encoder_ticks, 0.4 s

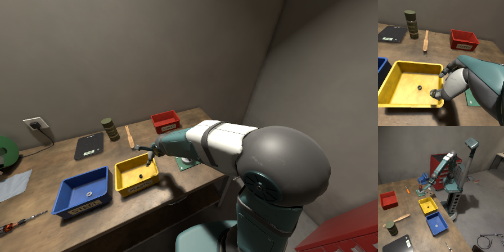R joints -37 5 125 15 50, 427 326 1058, -16 46 -87, 98 -2 -19, 26, tips 15 19 124, 15 75 126, 6 44 74. Torso joints 635. Base. Camera 25 164 1597, 77 -8 -64, -10 -99 0
1622,2101,3471,2215,2622,26,15,19,124,15,75,126,6,44,74,635,0,0,2048

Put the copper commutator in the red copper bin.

1743,1954,3614,2136,2620,26,15,19,124,15,75,126,6,44,74,635,0,0,2048
